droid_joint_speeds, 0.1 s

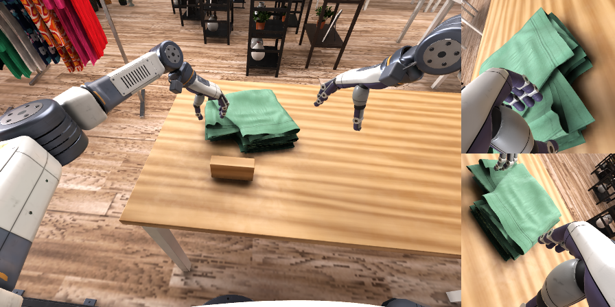R joints 97 75 -85 113 90 -64 10, 516 -302 214, 0 0 -100, 87 50 0, 96, tips 15 -12 123, 21 104 125, 4 106 125, -13 107 121, -28 104 103. L joints 82 15 -81 52 108 -67 -53, 671 22 98, 0 0 -100, -13 99 0, 56, tips 15 -11 124, 21 -82 126, 4 -82 125, -12 -83 121, -28 -85 110. Torso joints 633. Base. Head -4 50. Camera 127 -6 541, 64 -4 -77, -7 -100 0

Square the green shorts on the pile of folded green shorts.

[0.00, 0.00, 0.00, 0.00, 0.00, 0.00, -0.01, 0.00, 0.000, 0.000, 0.000, 0.000, 0.000, 0.000, 0.000, 0.000, 0.000, 0.000, 0.000, 0.000, 0.000, 0.000, 0.000, -0.02, -0.02, 0.00, -0.05, 0.00, 0.00, -0.03, 0.42, 0.000, 0.000, 0.000, 0.000, 0.000, 0.000, 0.000, 0.000, 0.000, 0.000, 0.000, 0.000, 0.000, 0.000, 0.000, 0.000, 0.000, 0.000, 0.00, 0.00, 0.00]
